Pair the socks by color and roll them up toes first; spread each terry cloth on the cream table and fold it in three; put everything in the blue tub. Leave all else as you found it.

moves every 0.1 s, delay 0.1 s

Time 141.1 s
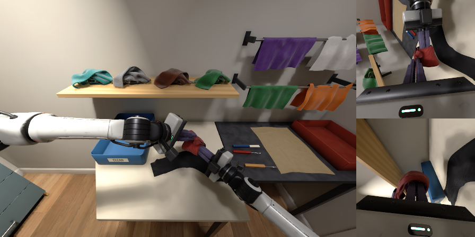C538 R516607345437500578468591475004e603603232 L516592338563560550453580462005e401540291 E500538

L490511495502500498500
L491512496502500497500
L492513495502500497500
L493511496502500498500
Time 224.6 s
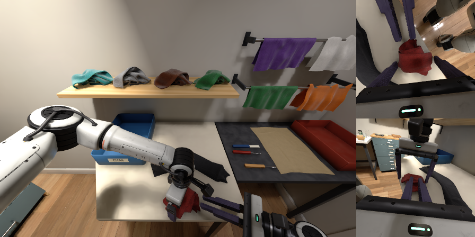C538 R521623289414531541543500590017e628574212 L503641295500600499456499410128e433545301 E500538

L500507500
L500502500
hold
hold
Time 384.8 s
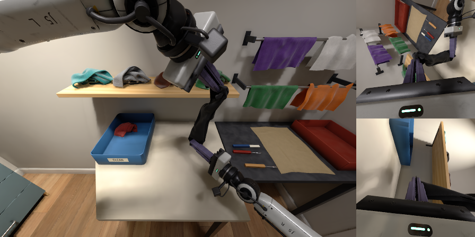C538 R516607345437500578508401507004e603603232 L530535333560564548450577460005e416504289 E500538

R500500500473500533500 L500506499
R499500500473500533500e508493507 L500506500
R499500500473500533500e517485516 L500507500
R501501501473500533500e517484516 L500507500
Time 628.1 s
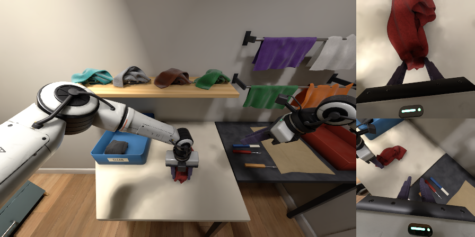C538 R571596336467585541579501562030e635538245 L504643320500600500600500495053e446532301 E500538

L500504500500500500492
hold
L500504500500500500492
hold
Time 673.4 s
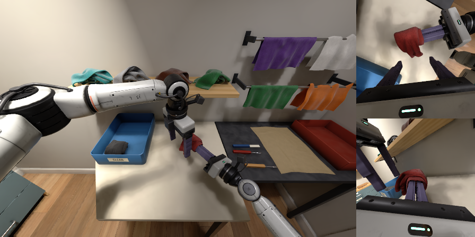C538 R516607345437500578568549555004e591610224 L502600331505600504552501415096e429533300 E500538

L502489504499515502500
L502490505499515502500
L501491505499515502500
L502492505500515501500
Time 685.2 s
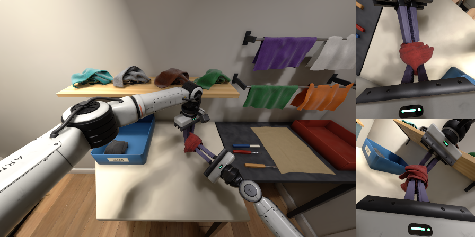C538 R517607344437500578566447554007e593609224 L512613348500600501423501437012e454541300 E500538

R500499501510500488500
R500499500510500488500
R500499500510500488500
R500498499510500488500
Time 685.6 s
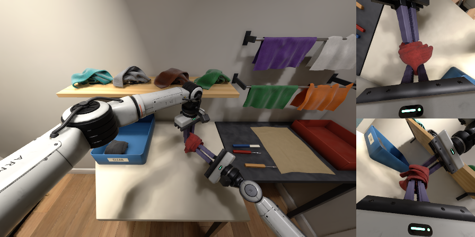C538 R517608343437501578555430545008e594609224 L512613348500600501422501437012e454541300 E500538

R500499499510500488500
R500499499510500489500e499500499
R500499499510500489500
R500499498509500489500
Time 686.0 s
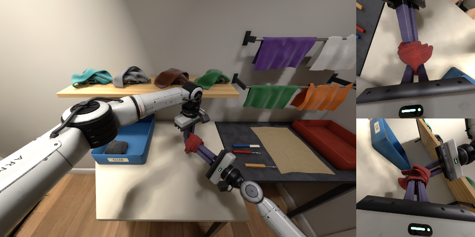C538 R517607343437500578542416534008e595608224 L513613348501600501422501437012e454542300 E500538

R501499498507500491500
R502499498505500494500 L500500500
R503500496503500497500
R504500495
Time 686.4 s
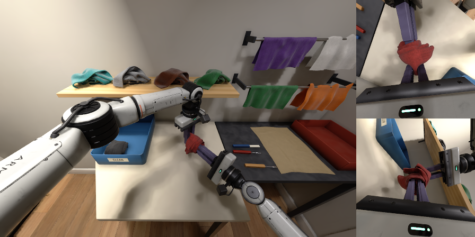C538 R518607342437500578531409526008e596608224 L513613347501600500422501437012e454542300 E500538

R504499495501500499500
R505499495
R505500495501500499500
R503500496 L499500500500500500504
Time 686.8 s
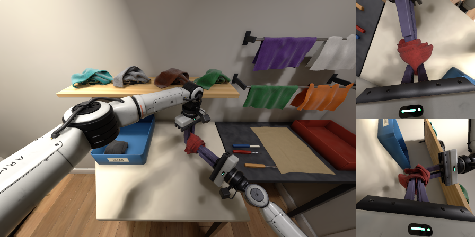C538 R520607340437500578530408525007e597607221 L513613348500600500422500437012e454542300 E500538

R501500498
hold
hold
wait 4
R503500497
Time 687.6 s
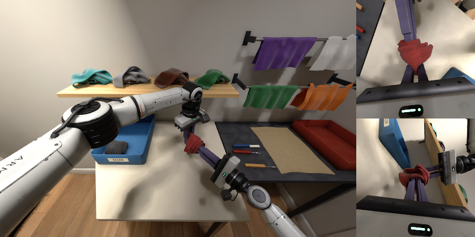C538 R520607339437500578530408524007e597607219 L513613348500600500422500437011e454542300 E500538

R506500493
R508500490
R509500487
R511499486
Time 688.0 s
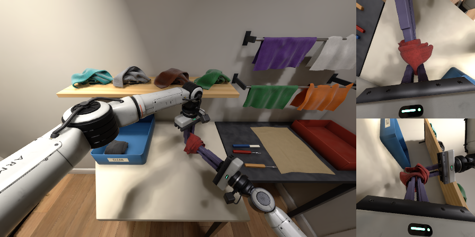C538 R523607336437500578530408524007e597607216 L513613348500600500422500437011e454542300 E500538

R511499486
R511500486
R511500486
R511499487
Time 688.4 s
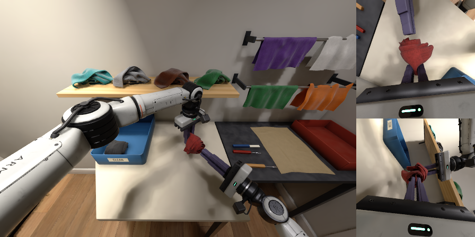C538 R527607330437500578530408524007e596606207 L513613348500600500422500437011e454542300 E500538

R511500487
R509500489
R506500493
R503500497
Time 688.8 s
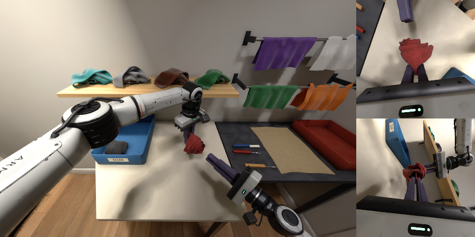C538 R532607324437500578529408524007e595604199 L513613348500600500422500437011e454542300 E500538

hold
hold
hold
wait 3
L493495500501499499500
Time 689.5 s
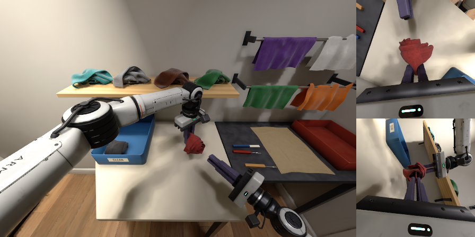C538 R533607323437500578530408524007e594604198 L513613348500600500422500437011e454542300 E500538

L486490500502497498500
L477485500502495497500
L470483499503494496500
L467484500504494496500
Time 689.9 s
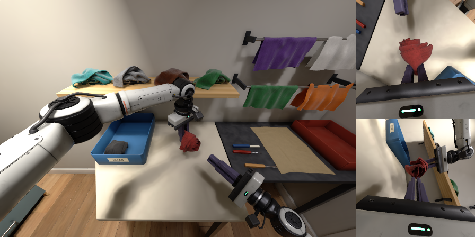C538 R533607323437500578530408524007e594604198 L505608348504600504426506433011e444540301 E500538

L467487500503494496500
L467491501504493496500
L466496502505491496500
L465498503505490496500
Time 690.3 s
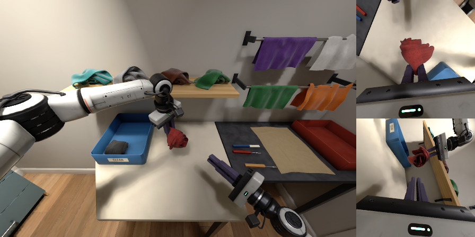C538 R533607323437500578530408524007e594604198 L490603348509599512434515427011e423537300 E500538

L465499504506490496500
L464500504506490496500
L463500504506490496500
L463499505507490496500
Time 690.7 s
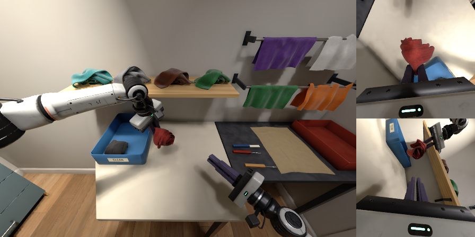C538 R533607323437500578530408524007e594604198 L474603350513597523447526419011e405538293 E500538

L464499506507490496500
L464499506506489496500
L463499506506489496500
L464499506507490497500
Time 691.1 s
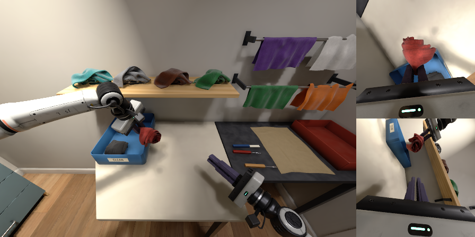C538 R533607323437500578530408524007e594604198 L458602352514593535463537415011e391539284 E500538

L464499507508490497500e476499476
L463500509508491498500e479499477
L462502511508492498500
L461503514508491498500
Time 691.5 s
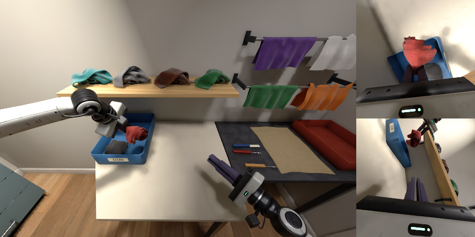C538 R533607323437500578530408524007e595604198 L442602356512587547476549416011e380540274 E500538

L461504516509491498500
L463505517509491499500
L466506518509491499500
R500500500 L470507520509492499500
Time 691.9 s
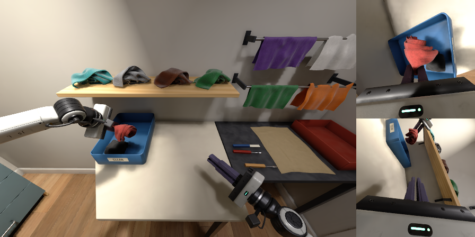C538 R533607323437500578530408524007e595604198 L425604363507580559489560421011e374542265 E500538

L474508521508492499504
L479509523506494499500
L483510526504497499500
L485513530503499500500
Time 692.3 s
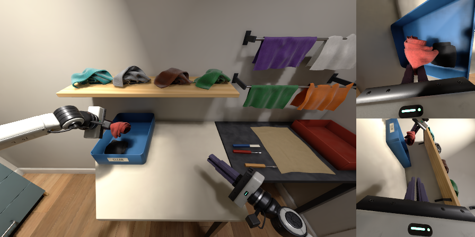C538 R533607323437500578530408524007e595604198 L414608373502574567497568426011e373546264 E500538

L487515533504499500500
L489517534504498500500
L492517534503498500500e519507522
L496517533502499500500
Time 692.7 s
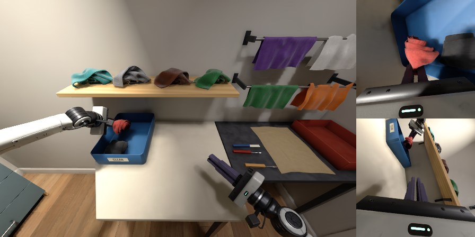C538 R533607323437500578530408524007e595604198 L409615387501571571499571429011e379550271 E500538

L499516532
L500518531
L500518531
L500515525
